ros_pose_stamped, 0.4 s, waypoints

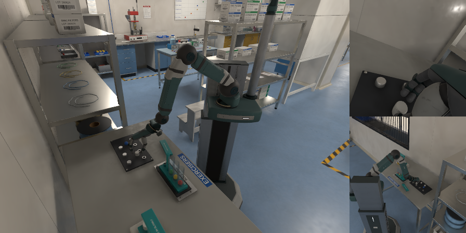R 328 -500 887, 28 -12 -95, 16 -97 17, 31, tips 15 23 124, 24 70 125, 6 70 125. Base. Camera 1084 -212 1587, -85 -9 -52, -11 99 1
pose: {position: {x: 0.3281, y: -0.5000, z: 0.8872}, orientation: {x: 0.983, y: 0.093, z: 0.138, w: 0.073}}
gripper: {position: 0.0313}
thumb: {thumb_x: 0.0151, thumb_y: 0.0234, thumb_z: 0.1239}
index: {index_x: 0.0236, index_y: 0.0698, index_z: 0.1252}
middle: {middle_x: 0.0063, middle_y: 0.0696, middle_z: 0.1252}
base: {forward: 0.0000, left: 0.0000, turn_left: 0.000}

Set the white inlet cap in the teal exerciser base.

pose: {position: {x: 0.3281, y: -0.5000, z: 0.8752}, orientation: {x: 0.983, y: 0.097, z: 0.137, w: 0.074}}
gripper: {position: 0.0194}
thumb: {thumb_x: 0.0152, thumb_y: 0.0290, thumb_z: 0.1239}
index: {index_x: 0.0236, index_y: 0.0630, index_z: 0.1252}
middle: {middle_x: 0.0063, middle_y: 0.0611, middle_z: 0.1253}
base: {forward: 0.0003, left: 0.0000, turn_left: 0.000}
